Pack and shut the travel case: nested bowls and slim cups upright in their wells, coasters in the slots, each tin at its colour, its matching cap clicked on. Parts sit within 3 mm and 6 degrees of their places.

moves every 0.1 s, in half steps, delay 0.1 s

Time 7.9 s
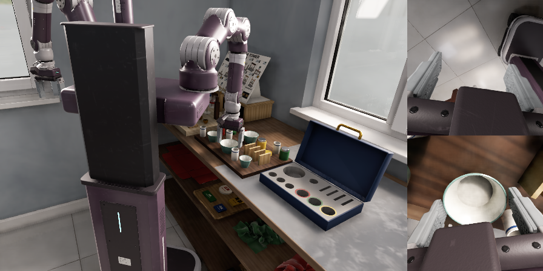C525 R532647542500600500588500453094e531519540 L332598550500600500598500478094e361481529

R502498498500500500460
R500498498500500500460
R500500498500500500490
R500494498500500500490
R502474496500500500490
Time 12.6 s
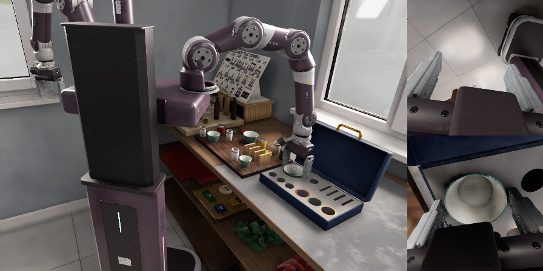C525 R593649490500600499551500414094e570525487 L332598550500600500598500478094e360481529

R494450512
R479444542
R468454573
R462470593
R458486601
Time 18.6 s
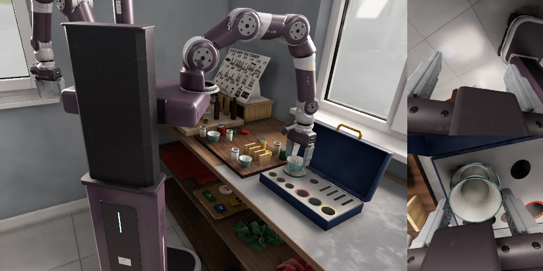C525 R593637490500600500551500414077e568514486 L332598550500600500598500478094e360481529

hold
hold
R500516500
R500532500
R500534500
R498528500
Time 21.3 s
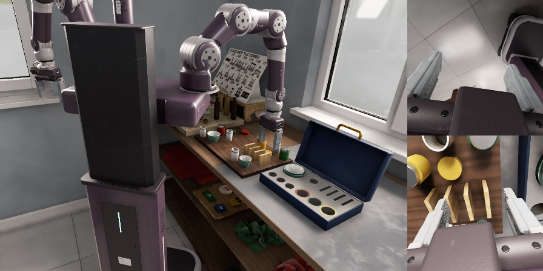C525 R570637524501600499550499413081e554511515 L332598550500600500598500478094e361481529

R420500580
R418500576
R416498572
R412498570
R410498566502500500497
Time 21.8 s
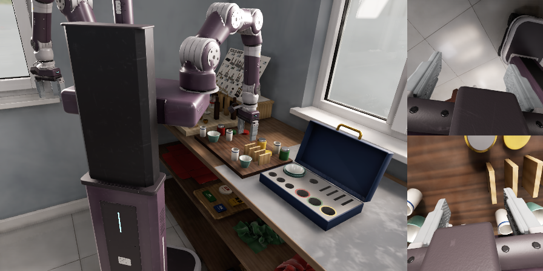C525 R548637545500600499549499413081e538511532 L332598550500600500598500478094e361481529

R407500562e427502548
R405500560502502502500e427504544
R409502556e429508534
R415504548e431510526
R435512535e447518523
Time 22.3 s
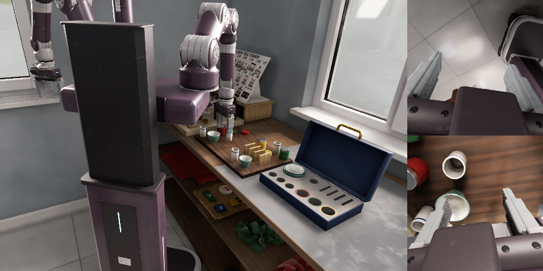C525 R524637562501600499548499412078e518512544 L331598550500600500598500478094e360480529

R457518523
R480514512
R494504504
hold
hold
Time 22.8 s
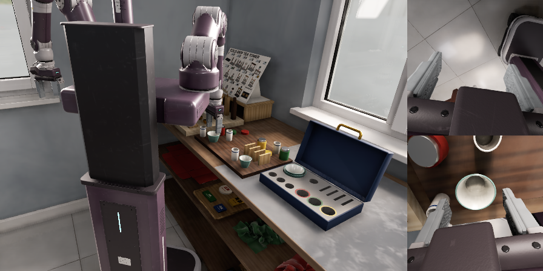C525 R513640568500600500548500412078e510516547 L332598550500600500598500478094e360480529

R502510498
R504524498
R504528498
R502524498
R502512498
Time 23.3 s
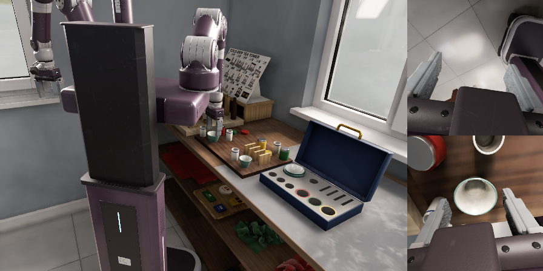C525 R514645568500600500548500413078e510520548 L331598550500600500598500478094e360480529

R502502498
hold
hold
R500498498500500500460
R500498498500500500460
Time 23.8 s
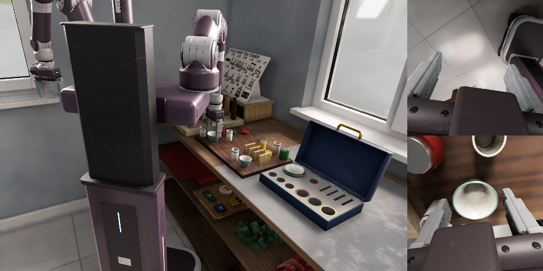C525 R514646568500600500548500413078e510521548 L331598550500600500598500478094e360480529

R502498498500500500460
R502498498500500500490
R502494498502500500490
R502474498502500500490
R508448494500500500500
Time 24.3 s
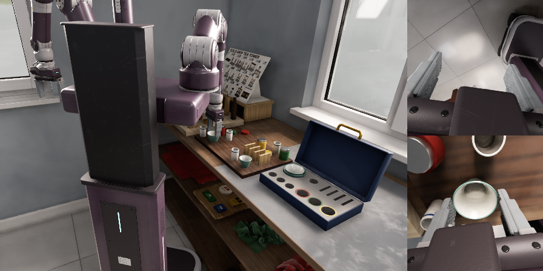C525 R514645568500600500548500412064e510521548 L331598550500600500598500478094e360480529

R528432481
R553428467
R575446454
R589470446498502500500
R595486442
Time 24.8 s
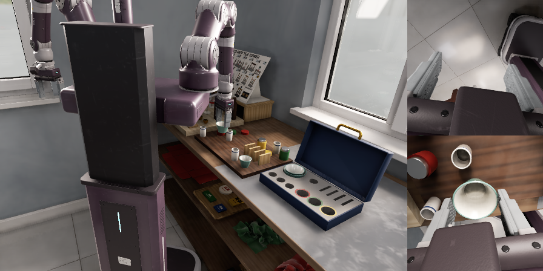C525 R526630561500600501548501412064e518506542 L331598550500600500598500478094e360480529

R595494440498502500500
R594498434
R590500430500502498500
R586500424500504498500
R582500420
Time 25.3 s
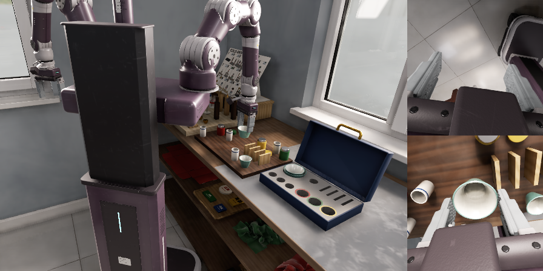C525 R551629544500600501547501412064e537503530 L332598550500600500598500478094e360480529

R578500418
R576500416498502500500
R574500414
R570500412498502498500
R566498407498502498500
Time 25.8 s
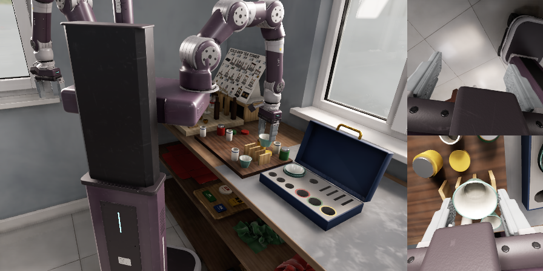C525 R571629523499600501545501411064e553504513 L332598550500600500598500478094e360480529

R564498405
R564500407498502500500
R562502407
R552508417498502498500
R544516431
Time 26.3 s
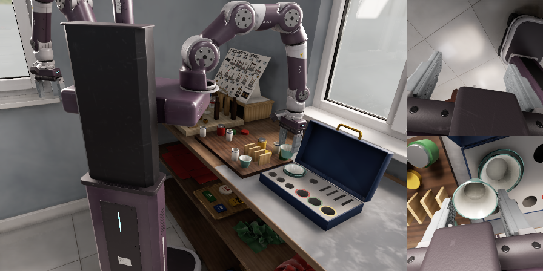C525 R588629498499600501544501410064e563506494 L332598550500600500598500478094e360480529

R529530453
R515538474
R506526490
hold
hold
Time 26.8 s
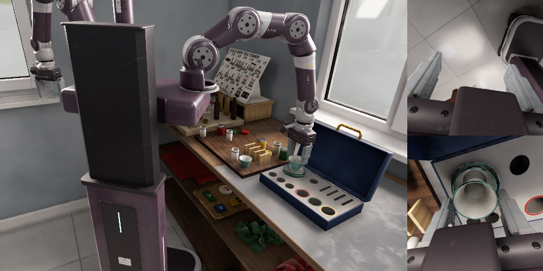C525 R593636490500600500543500410064e567513486 L332598550500600500598500478094e360480529

hold
hold
R498516498
R498532498
R498534500
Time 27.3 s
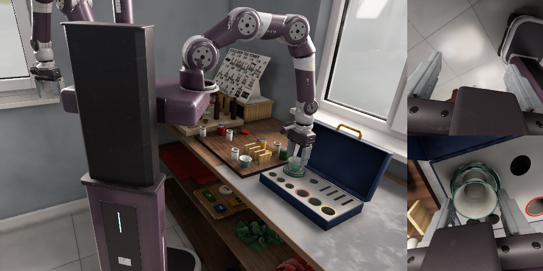C525 R593639490500600500544500410064e568514486 L332598550500600500598500478094e360480529

R498526500500502500500
R498524500
R498522500
R500512500
hold
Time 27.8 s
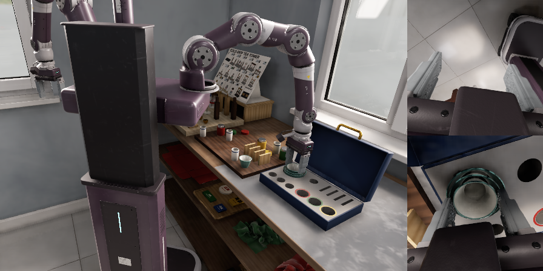C525 R592646490500600500543500410064e569522487 L332598550500600500598500478094e360480529

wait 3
R500498498500500500510
R500500498500500500508
hold
R498498500
hold
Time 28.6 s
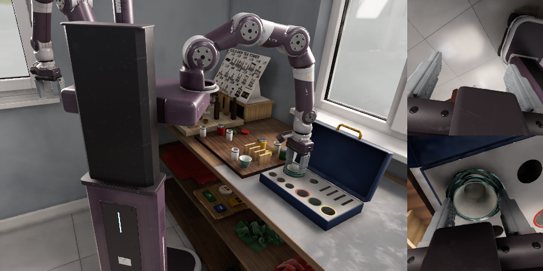C525 R593646490500600500543500410065e569522487 L332598550500600500598500478094e360480529

hold
R498496500
R492476502
R478458507
R448458519502496500500
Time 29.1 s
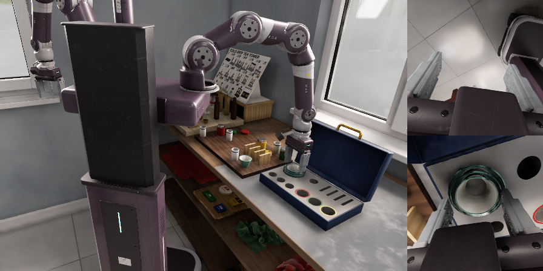C525 R591643490500600500543500410072e569520487 L332598550500600500598500478094e360480529

R419468528502494500497
R403482534500492502500
R399492538500492502500e459482541 Le498500500
R397498538502492502500e431494536 Le496500500
R397500536500492502497
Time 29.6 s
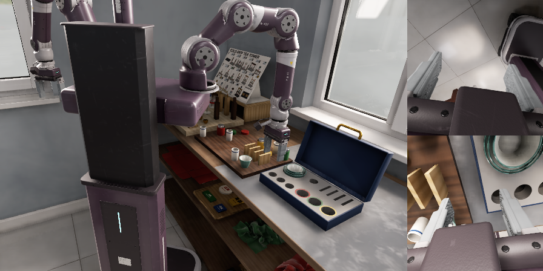C525 R569637499501600500548500412069e561510495 L332598550500600500598500478094e360480529

R407502532500492502500
R421506528502492502500
R441514523
R458518515
R476514505e435518476
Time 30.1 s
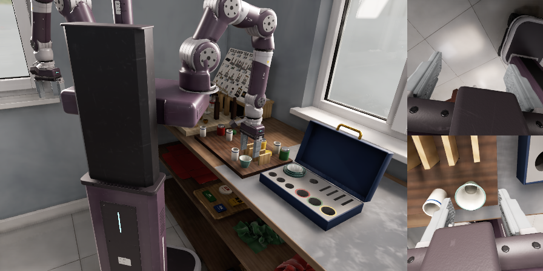C525 R547639507500600500553500415066e546511504 L331598550500600500598500478094e360480529

Re439510467
Re439508463
Re437508463
hold
hold
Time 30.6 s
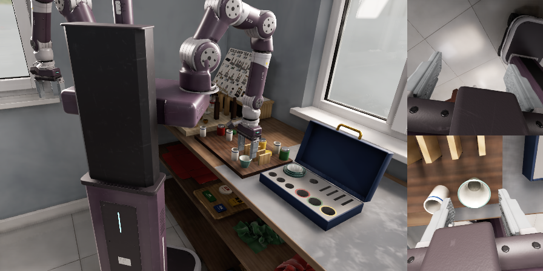C525 R546640507500600501553501415066e546512506 L332598550500600500598500478094e360480529

R498512500
R498524502
R498528502
R500524500
R500514498
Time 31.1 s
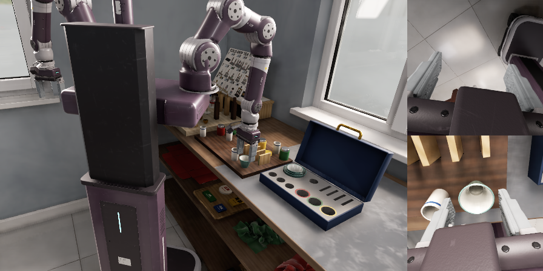C525 R545645508499600501553501415066e547517508 L332598550500600500598500478094e360480529

hold
hold
R500498498500500500460
R500498498500500500460
R500498500500500500460
R500500500500500500490
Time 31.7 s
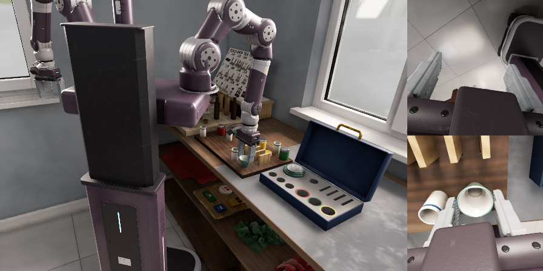C525 R545646507500600501553501415052e547518508 L332598550500600500598500478094e360480529

R500500498500500500490
R500500498500500500490e488500492 Le498500500
Re476500485 Le496500500
Re474500483 Le496500500
R502496498
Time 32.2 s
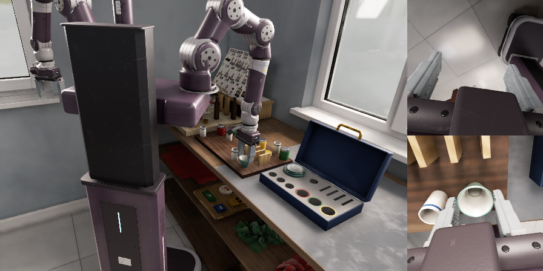C525 R545646507500600500553501415052e544518506 L332598550500600500598500478094e360480529

R504476496e482478486
R510454494
R530440487498500498500
R553440477
R575454472
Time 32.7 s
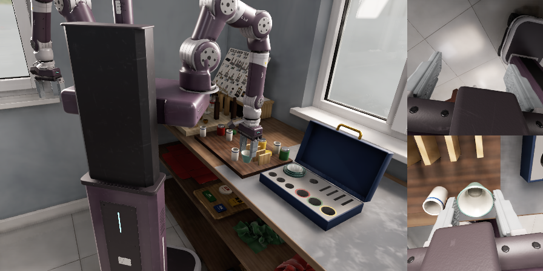C525 R548638506501600501553500415052e541511502 L332598550500600500598500478094e360480529

R591472468498502502500
R599488466
R599494464500502500500
R597498462500502500500
R593500464
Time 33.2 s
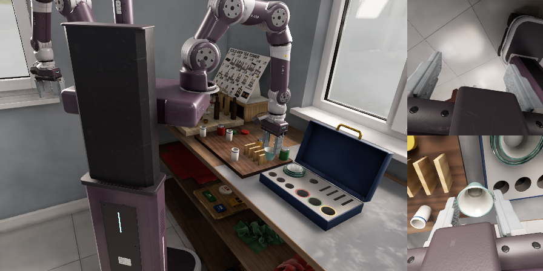C525 R571631498499600500552500415052e553506493 L332598550500600500598500478094e360480529

R583504468500502498500
R569508476500502498500
R548516483
R530522489
R514516494
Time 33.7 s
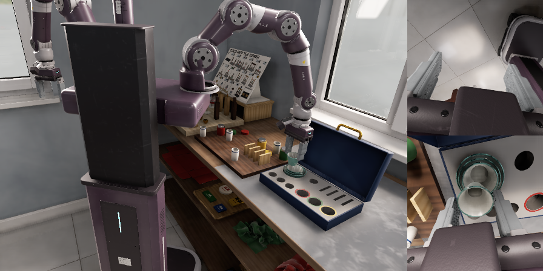C525 R591633491499600500551501414052e561512486 L332598550500600500598500478094e359480529

hold
R500500500502500500500
hold
hold
R500514498
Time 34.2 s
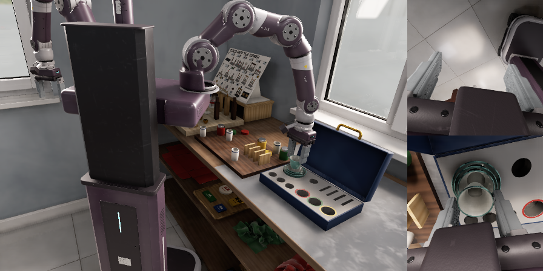C525 R592636490499600501551501414052e562515485 L332598550500600500598500478094e360480529

R500528498
R500532500
R500526500498500498500
R500524500
R500522500
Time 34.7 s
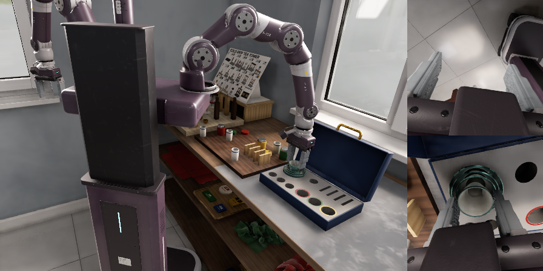C525 R593642490499600501551501414052e564521486 L332598550500600500598500478094e360480529

R500512500
hold
hold
hold
R498498500500500500510
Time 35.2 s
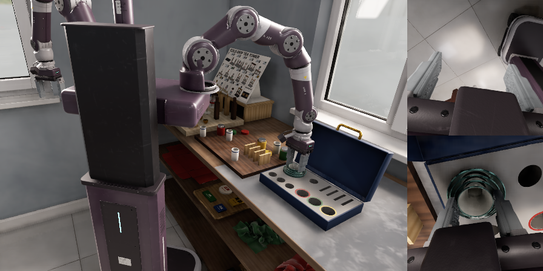C525 R593645490500600500551500414052e564524486 L332598550500600500598500478094e360480529

R498498500500500500508
hold
R500500498
R500496500
R500476506
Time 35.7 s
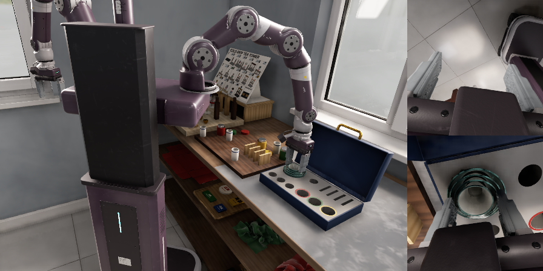C525 R593645490500600500551500414060e564524486 L332598550500600500598500478094e360480529

R498456514500502500500
R493456530500506500500
R491466546500514500497
R493478552500524500500
R493488550502530502496
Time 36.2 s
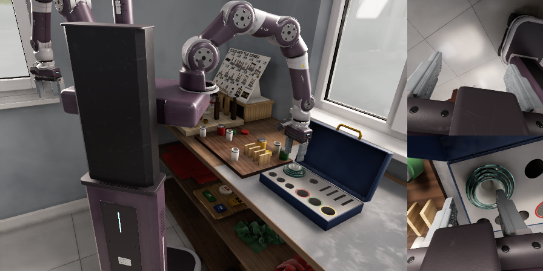C525 R592636498500600500544500410057e562516490 L332598550500600500598500478094e360480529

R493492550502534502500
R493494548500536500497
R493496548500536500500
R493498550502534500500
R495498550502534500500
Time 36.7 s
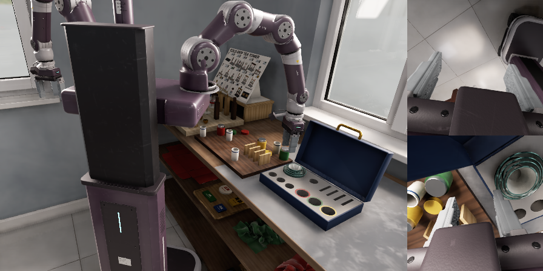C525 R590635512500600500513500401052e559515499 L332598550500600500598500478094e360480529

R495498550502536500496
R493498548500536500500
R493500548500534500500
R493500550502534500500
R493500548502534500496
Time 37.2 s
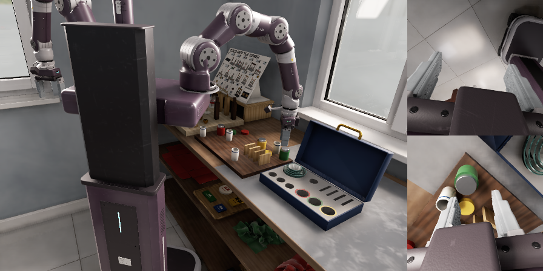C525 R588635525499600500480500402048e557517508 L332598550500600500598500478094e360480529

R493500550500532498500
R493504550500526498500
R495510544502516500500
R497516536
R498512520
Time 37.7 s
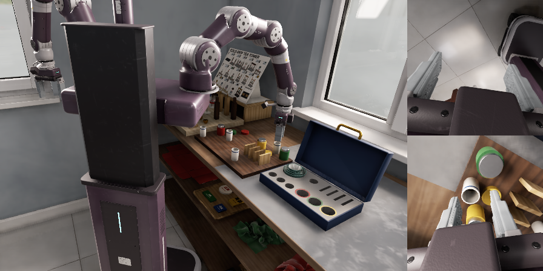C525 R587637539500600500458500409044e555520515 L332598550500600500598500478094e360480529

hold
hold
hold
hold
R500518498
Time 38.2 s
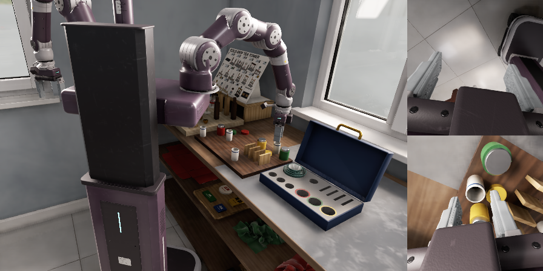C525 R586638540500600501458501409044e554522517 L332598550500600500598500478094e360480529

R500536498
R500542498
R500538498
R500522498
hold
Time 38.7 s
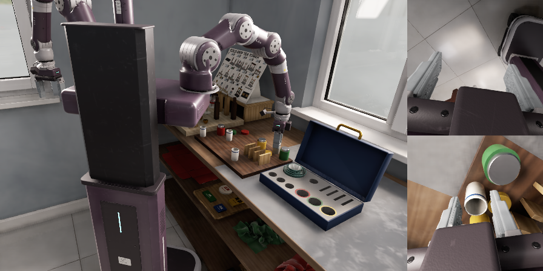C525 R586647540499600500458500409044e555530518 L332598550500600500598500478094e360480529

hold
R498498498
hold
hold
R500498498500500500460
R500498498500500500460
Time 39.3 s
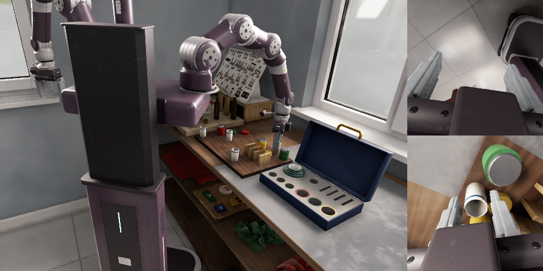C525 R586647540500600501458501409044e555531518 L332598550500600500598500478094e360480529

R500498498500500500467
hold
R498484498
R498460496
R488438480500498500500
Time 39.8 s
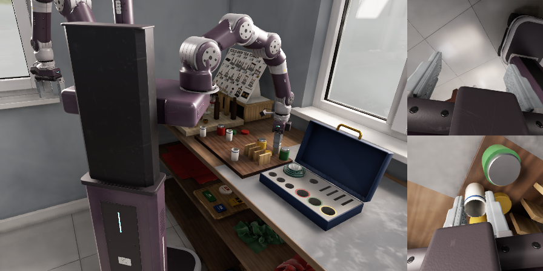C525 R586646540500600501458500409031e555529518 L332598550500600500598500478094e360480529

R475426457
R461436435500492502500
R450458417498484502500e479440456
R446480409498480502500
R444492405498480502500
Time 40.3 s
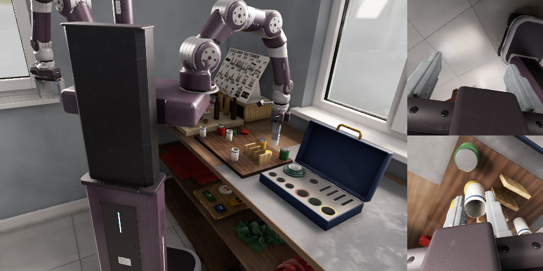C525 R579631528501600501464501407031e551511510 L332598550500600500598500478094e360480529

R448498401500480502500
R452502399500480502500
R460502395498478500500
R472500391498478500500
R498500394498480502500
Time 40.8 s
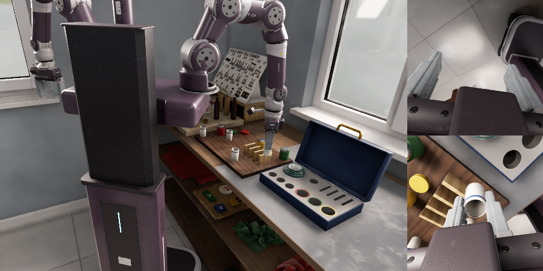C525 R566630501500600501483501401031e550504495 L332598550500600500598500478094e360480529

R530502401498480500500
R548512415498482500500
R547526435498486500500
R537536457
R521544476
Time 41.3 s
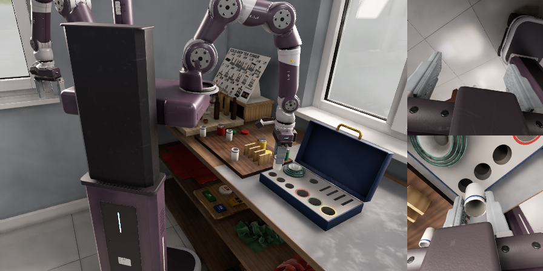C525 R572632478499600501500501400031e555507477 L332598550500600500598500478094e360480529

R510538490
hold
hold
hold
R498500500
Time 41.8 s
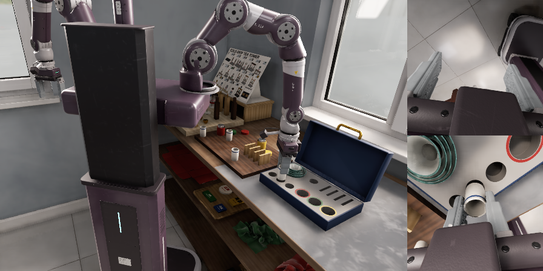C525 R575639475500600500500500400031e558514475 L332598550500600500598500478094e360480529

hold
R500504500500498500500
R502508500
R502512500
R500512498498500500500
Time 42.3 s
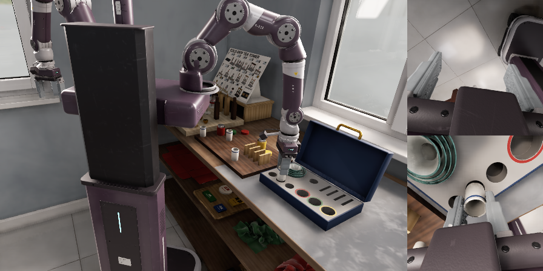C525 R575641475500600500501500400031e558515475 L332598550500600500598500478094e360480529

R498512498e496514502 Le498500500
R500510500
R500506500
hold
hold
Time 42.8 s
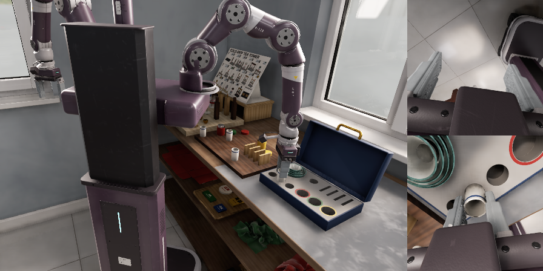C525 R575644475500600500501500400031e558518475 L332598550500600500598500478094e360480529

hold
R500508500
R500520500
R500524500
R502522500
R500512500
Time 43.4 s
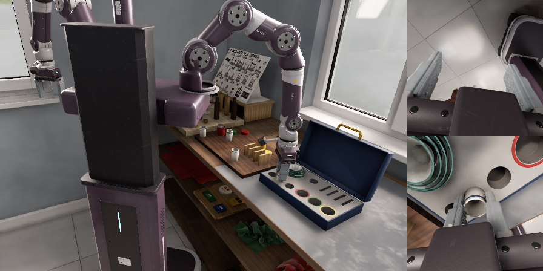C525 R575647475500600500501500400031e559521475 L332598550500600500598500478094e360480529

R498504500500500500510
hold
hold
hold
R500494500
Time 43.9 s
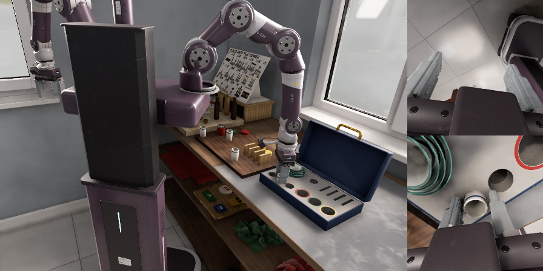C525 R575649475500600500501500400041e559523475 L332598550500600500598500478094e360480529

R500470500
R494446506
R473438529500496500500
R451442555500490500500
R434460575502480500500
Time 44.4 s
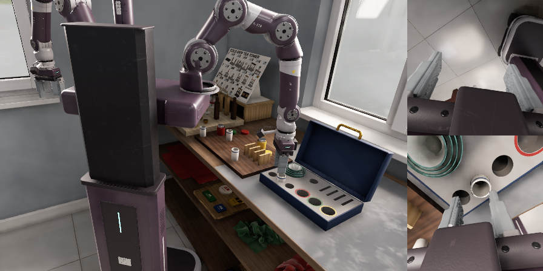C525 R572638479500600500503500400041e556514477 L332598550500600500598500478094e360480529

R428480584502472500503e455476565 Le498500500
R426494586500468502500e438494567 Le496500500
R424498586500466502500e429500564 Le496500500
R424500586502466502500e429502562 Le496500500
R424502586502468502500e435504561
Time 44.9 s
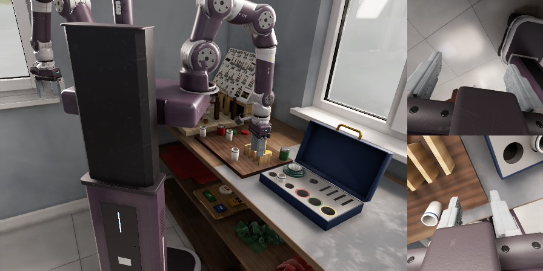C525 R553634502501600500530500405044e542508494 L332598550500600500598500478094e359480530

R430504578502472502500e445504559
R438504571502476502500e453506553
R453512555e461512541 Le498500500
R467518537500496500500e473520529
R484512520e482514512 Le498500500
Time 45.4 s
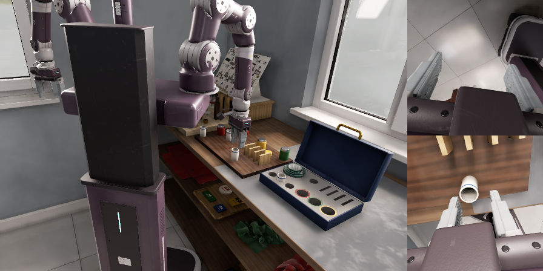C525 R537636520500600500548500412044e529509510 L332598550500600500598500478094e359480530

hold
hold
hold
R502518498
R502538498
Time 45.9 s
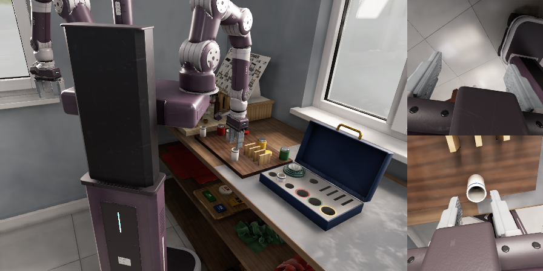C525 R536638522500600500548500412044e527511512 L331598550500600500598500478094e359480530

R502544498
R502538498
R500522498502500500500
Re504506500
R500498498e500500498
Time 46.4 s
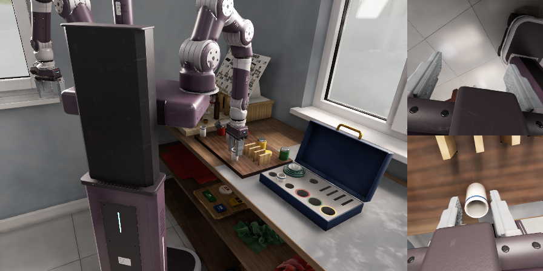C525 R536647521500600500548500412044e529520514 L332598550500600500598500478094e359480530

Re500500496
hold
R500500498500500500460
R500500498500500500460
R502498500500500500460
